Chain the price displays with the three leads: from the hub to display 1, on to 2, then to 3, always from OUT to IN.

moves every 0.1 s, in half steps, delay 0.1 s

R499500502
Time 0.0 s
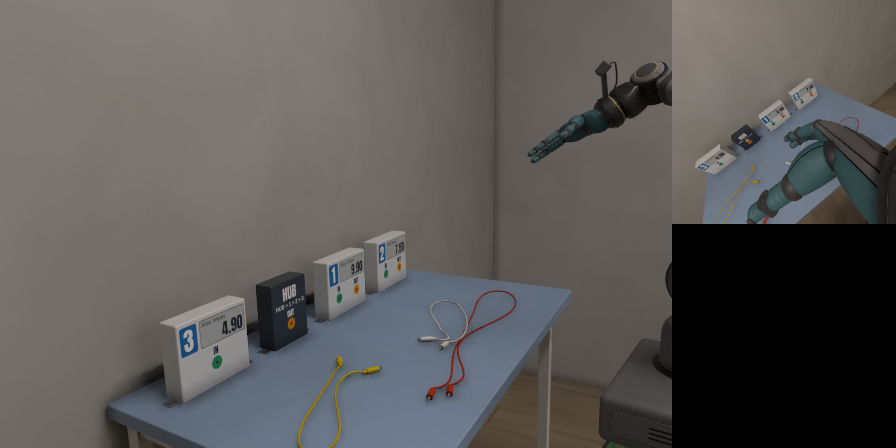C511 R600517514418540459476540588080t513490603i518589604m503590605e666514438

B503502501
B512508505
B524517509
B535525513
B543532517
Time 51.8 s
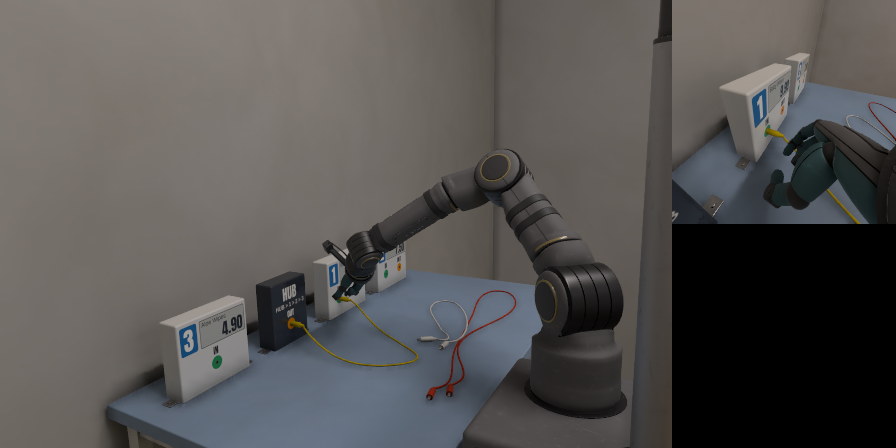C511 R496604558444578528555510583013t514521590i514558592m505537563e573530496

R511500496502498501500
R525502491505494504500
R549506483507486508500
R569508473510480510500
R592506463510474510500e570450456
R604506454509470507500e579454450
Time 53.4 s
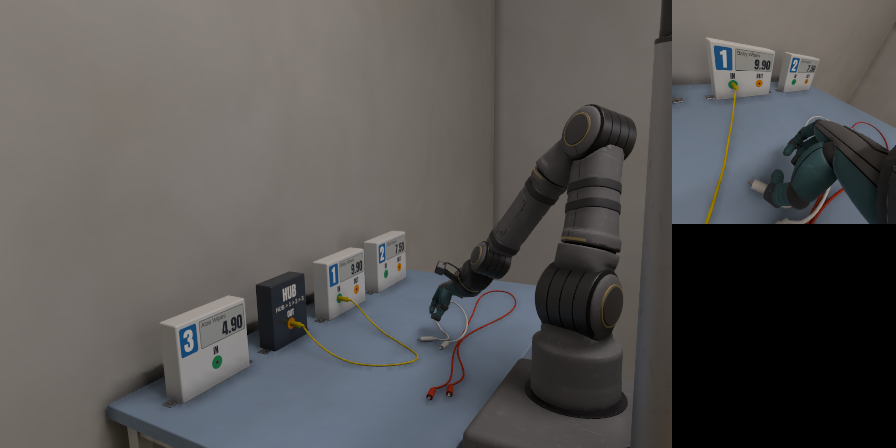C511 R549612534453588501503500600013t514521590i514558592m505537563e603512468

R514508495
hold
R500500500498500499500
R499500502
hold
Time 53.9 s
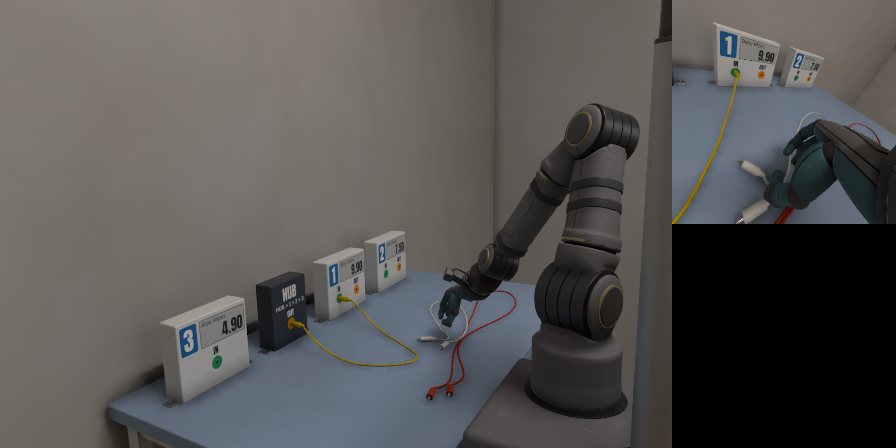C511 R551613534456590500501500600013t514521590i514558592m505537563e602512468

R499500502
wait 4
R499500502
hold
hold
R499500502
hold
hold
R492506501
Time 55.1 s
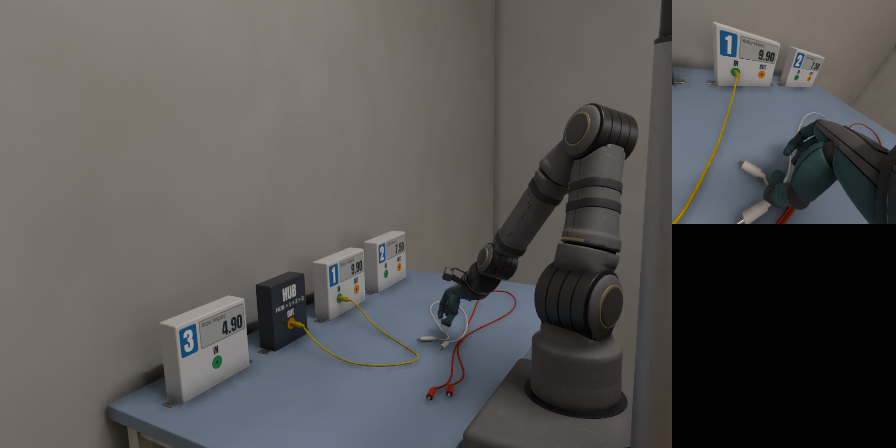C511 R551613534456590500501500600013t514521590i514558592m505537563e602512468

R484514500
R472526501
R466536501
R469542501
R477540500
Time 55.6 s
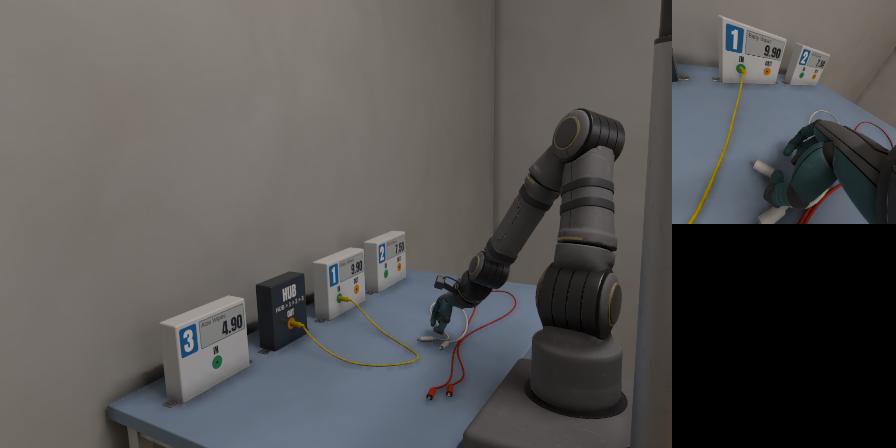C511 R545620534456590500501500600013t514521590i514558592m505537563e600515476

R487532500
R494524501
R499514502
R500508500
hold
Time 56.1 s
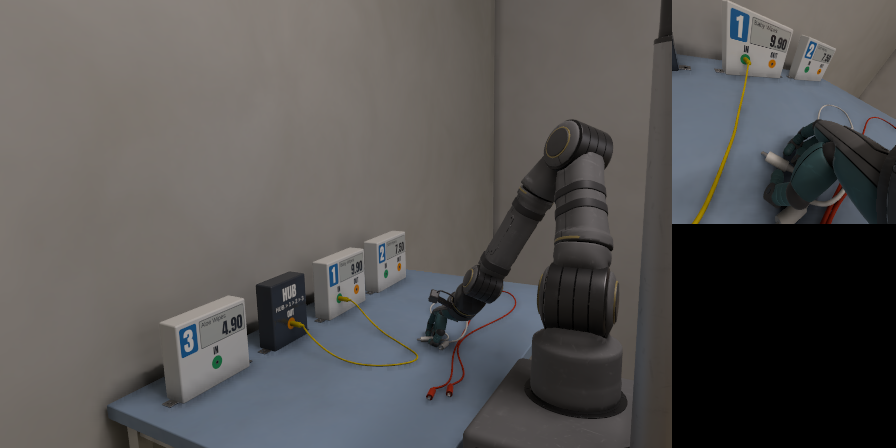C511 R544625534456590500501500600013t514521590i514557591m505537563e600518482

hold
hold
Rt500500501
Rt500504501i500496501
hold
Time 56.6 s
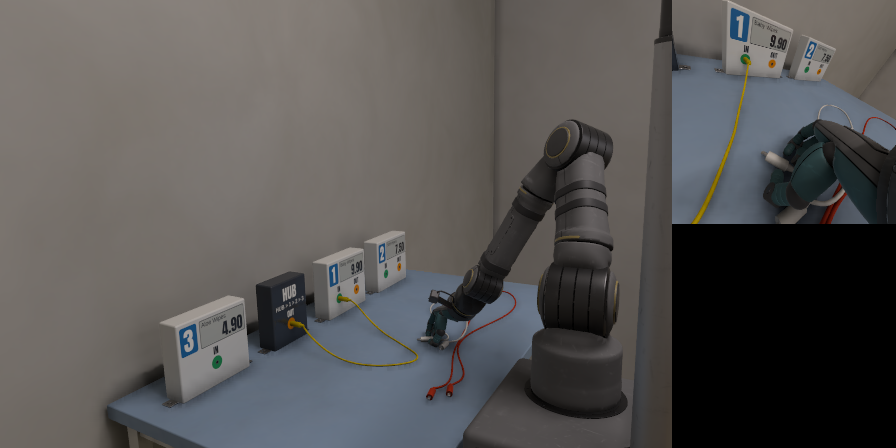C511 R544625534456590500501500600011t515522590i514556592m505537563e600518482

Rt500504500i500495500
Rt500503500i501495500
Ri501495500
Rt500502500i501495500
Rt499502500
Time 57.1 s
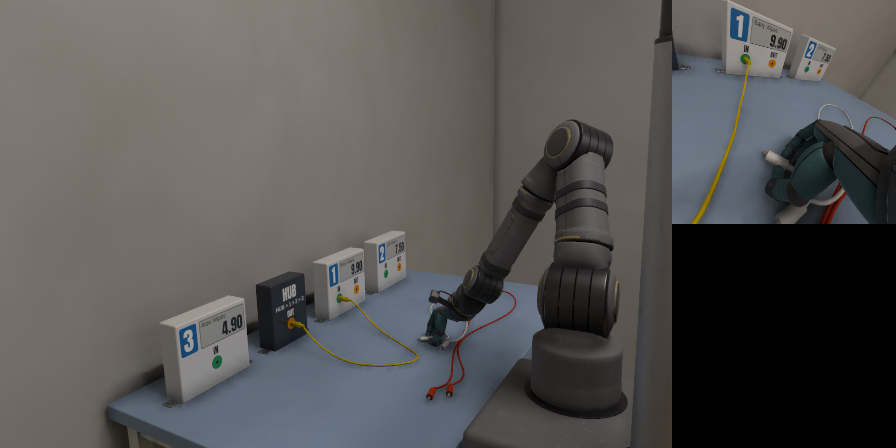C511 R544625534456590500501500600004t515526590i516550592m505537563e600518482

Rt500503500i500498500
Rt500503499i501496498m500500499
Rt501510495i502490494m500500497
Rt501516491i503484489
Rm500500497
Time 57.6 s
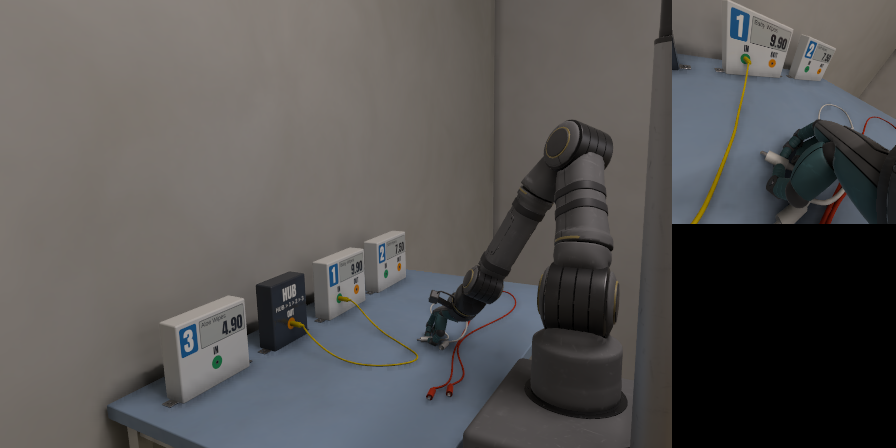C511 R544625534456590500501500600001t515528589i517547591m505537560e600518482

Rt501516492i501485491m500500497
Rt502515493
Rt502514493i502486492m500500497
Rt502513494i502487493
Rt502512494i502489493m500500498
Rt502510495i502490494m500500498
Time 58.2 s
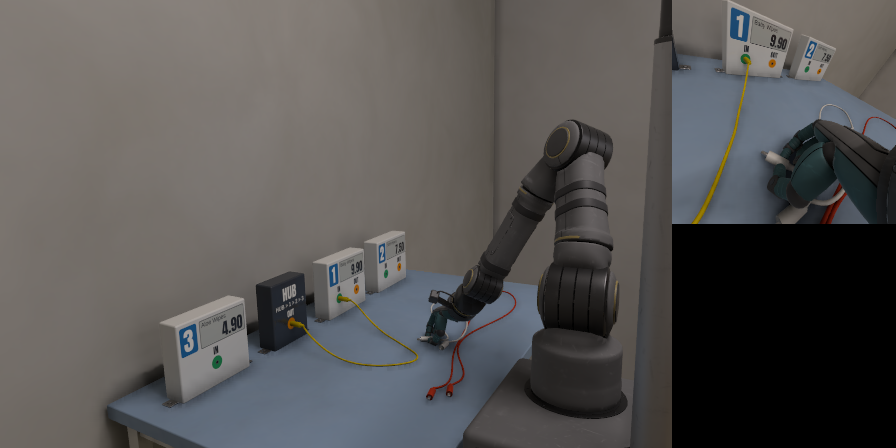C511 R544625534456590500501500600001t515528590i516547591m505537556e600518482

Rt501509496i501491495m500500498
R499496502m500500498
R499488502t501509496i502492496m500501498
R495474506500502500500t501508496
R493462515500506500500t501504498i501495498
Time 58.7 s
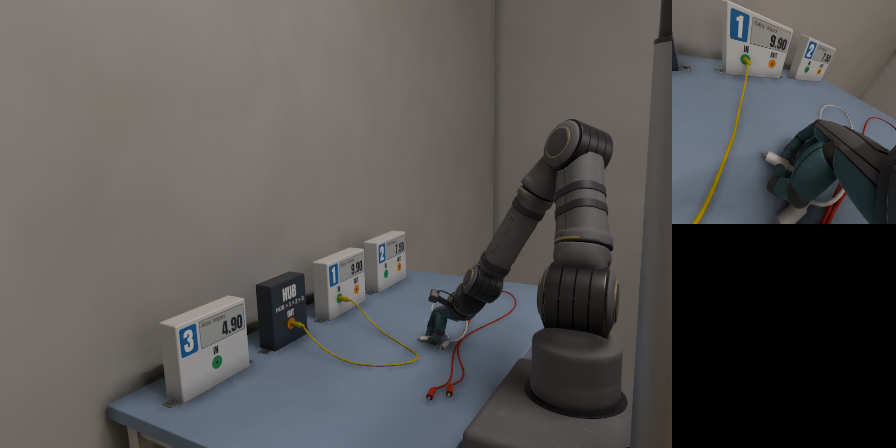C511 R543624534456590500501500600001t515528590i517547591m505538553e599517480

R485450532501510498500t501503499i499497499
R479442547501514498500
R470440565501520498500m500500501
R462444577500524500500i500497498
R455454590500528500500t500503499m500499502e433504508
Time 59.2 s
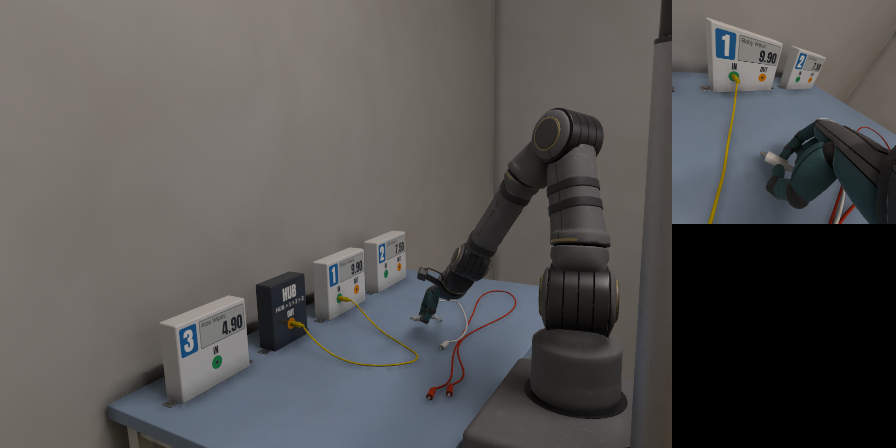C511 R538611546457590506514500599003t515527591i516547592m505538553e587512473

R452466594500530500500t500504498e441518530
R452482597500530497500t500505498i501496497
R452494597500530497500t501506497i501494497m500500499
R454504598500532497500t501507497i501493496
R454514598498532499500t501509496i502491495
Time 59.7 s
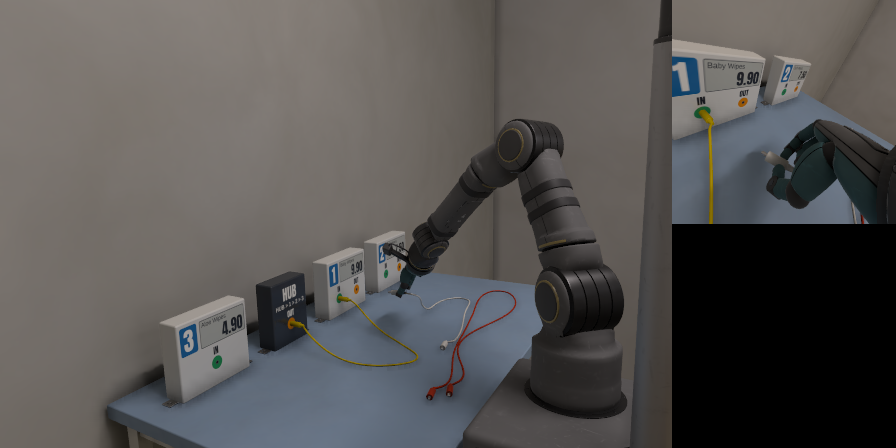C511 R528606566460591515534500594002t515527590i515547592m505537554e576519485

R455524597498532499500t501510496m500501499
R456532592498530499500i502490495
R462534582501526498500
R470534568501522498500i501491495
R480526548500516500500t501509496i501492495
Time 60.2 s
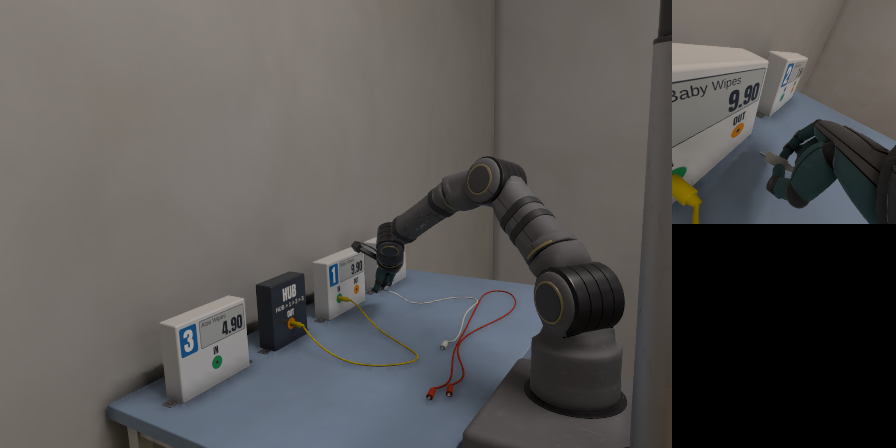C511 R518612589466591523556500583002t515528590i517546592m505538553e566538500

R489518530500510500500t501508497i500493496
Rt501507497
Rt501505498i501496498
R500500500t501503499i501498499
Rm500499502
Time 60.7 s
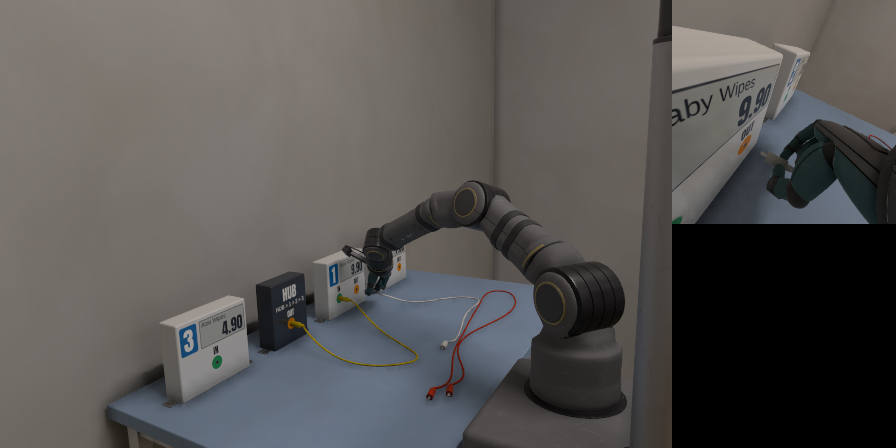C511 R516614593467591524559500581002t515527591i516547592m505538553e564544502

Ri500497498m500499503
Ri500496498
hold
hold
hold
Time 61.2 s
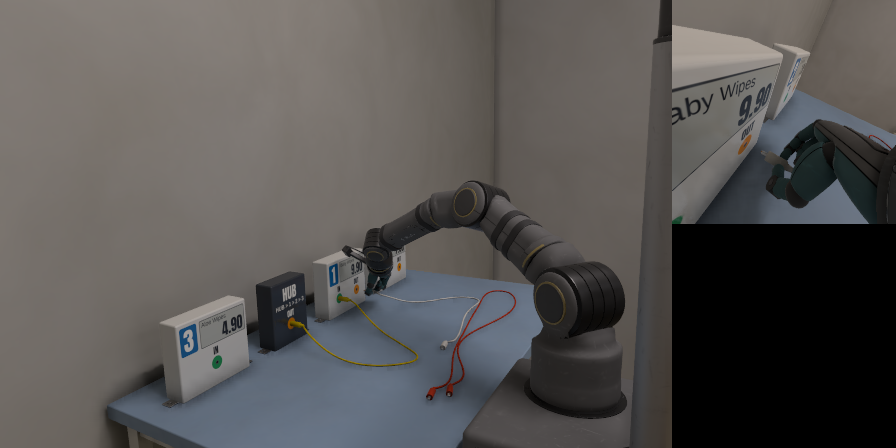C511 R516615593467591524559500581002t516527591i515547592m505537556e564544502

Rt500504498
hold
R501498498
Rm500500499
Ri501495498
hold
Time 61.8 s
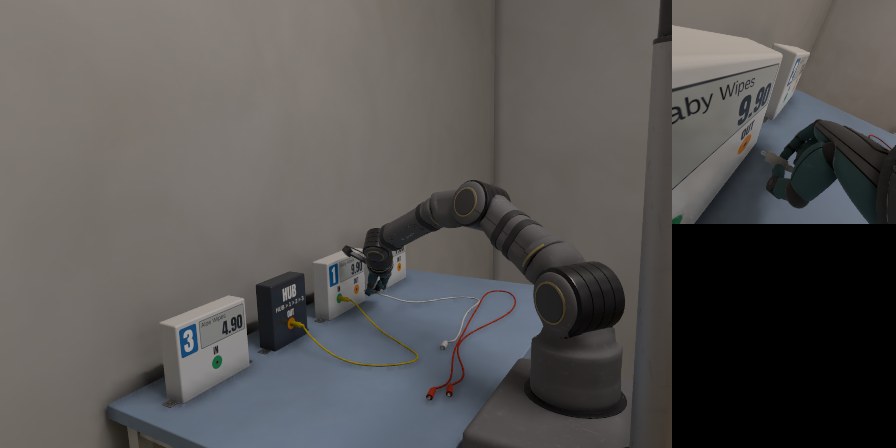C511 R517614593467591524559500581002t515527590i515547592m505537555e564544502

hold
R498500503
R493500505
R487500507
R483500509
